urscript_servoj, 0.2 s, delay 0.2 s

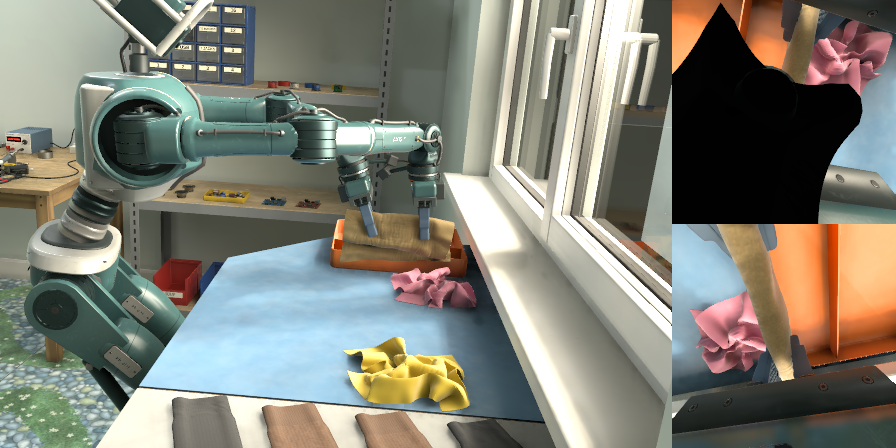R joints 94 17 -99 52 94 -82 -130, 632 -152 839, 10 -2 -99, 27 96 1, 19. L joints 93 -5 -95 70 76 -76 62, 522 -124 838, 34 -10 -94, -27 -96 1, 19. Torso joints 266. Base. Camera 147 -1454 1242, 21 94 -28, 98 -20 6
servoj([1.6469, 0.2973, -1.7248, 0.9056, 1.6355, -1.4390, -2.2635]) # right
rq_move(212) # right
servoj([1.6160, -0.0904, -1.6570, 1.2277, 1.3297, -1.3193, 1.0879]) # left
rq_move(210) # left
set_torso([0.266])
set_base([0.000, 0.000, 0.0000])

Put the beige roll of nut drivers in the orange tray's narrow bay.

servoj([1.6228, 0.1868, -1.7120, 0.7762, 1.6234, -1.4376, -2.2733]) # right
rq_move(233) # right
servoj([1.6048, -0.0006, -1.6580, 1.2982, 1.3210, -1.3140, 1.0687]) # left
rq_move(230) # left
set_base([0.000, 0.000, 0.0001])
